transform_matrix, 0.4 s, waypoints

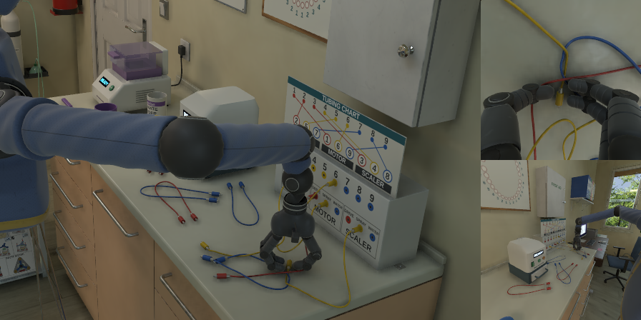R 737 -461 910, 0 0 -100, -92 40 0, 21, tips 0 -22 159, 15 21 160, -15 21 160. Base. Camera 79 -1747 1909, 33 84 -44, 94 -34 5
matrix: -0.402 -0.915 0.002 0.737 -0.915 0.402 0.002 -0.461 -0.003 -0.001 -1.000 0.910; gripper: 0.021; thumb: 0.000 -0.022 0.159; index: 0.015 0.021 0.160; middle: -0.015 0.021 0.160
base: 0.000 0.000 0.000

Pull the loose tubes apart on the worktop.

matrix: -0.403 -0.915 0.002 0.737 -0.915 0.403 0.002 -0.463 -0.003 -0.001 -1.000 0.906; thumb: 0.000 -0.023 0.159
